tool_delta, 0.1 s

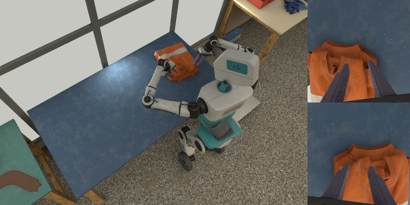R 400 1571 1264, -36 92 -15, -88 -39 -29, 44. L 204 1580 1158, 40 88 27, -69 48 -54, 44. Base. Camera 1684, 2 87 49, 100 -3 0

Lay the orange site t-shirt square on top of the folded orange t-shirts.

R501504506513500500497 L500495505484499500497 B500500500
